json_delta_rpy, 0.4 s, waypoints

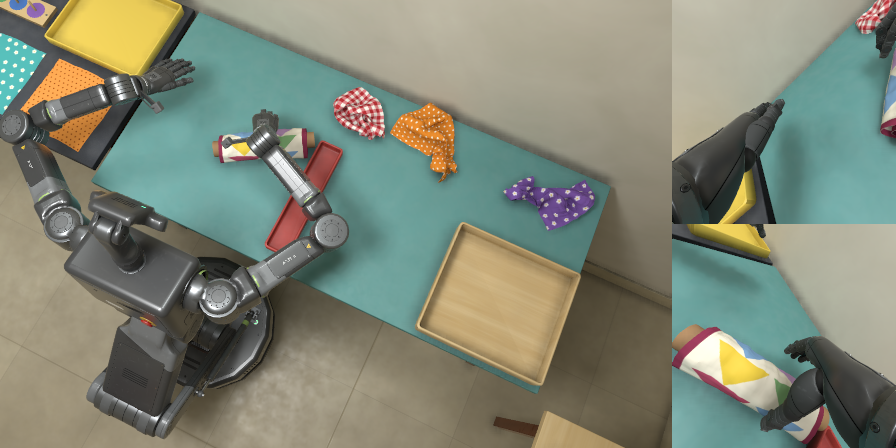R 567 -57 88, 1 1 -100, 85 52 1, 96, tips 15 -12 123, 21 106 124, 4 106 125, -13 107 122, -28 104 102. L 560 243 131, 9 -1 -100, -98 17 -9, 29, tips 56 -104 74, 27 -143 97, 4 -153 102, -18 -145 98, -40 -122 85. Base. Camera -1 -554 1626, 26 11 -96, 42 -91 1

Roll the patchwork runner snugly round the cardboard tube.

{"right": {"position": {"x": -0.6, "y": 1.6, "z": -16.3}, "rotation": {"roll": -0.3, "pitch": 0.2, "yaw": -0.4}, "thumb": {"thumb_x": 0.0, "thumb_y": -0.1, "thumb_z": 0.0}, "index": {"index_x": -0.1, "index_y": 0.2, "index_z": -0.1}, "middle": {"middle_x": 0.1, "middle_y": 0.1, "middle_z": -0.3}, "ring": {"ring_x": 0.1, "ring_y": 0.0, "ring_z": 0.0}, "little": {"little_x": 0.1, "little_y": 0.2, "little_z": 0.0}}, "left": {"position": {"x": -0.2, "y": -0.5, "z": 0.3}, "grip": 0.31, "thumb": {"thumb_x": -0.8, "thumb_y": 0.2, "thumb_z": 0.1}, "index": {"index_x": -0.1, "index_y": 0.0, "index_z": 0.0}, "middle": {"middle_x": -0.1, "middle_y": -0.1, "middle_z": -0.1}, "ring": {"ring_x": 0.2, "ring_y": 1.0, "ring_z": 0.6}, "little": {"little_x": 0.0, "little_y": -0.1, "little_z": 0.8}}, "base": {"forward": 0.1, "left": 0.0, "turn_left": 0.0}}
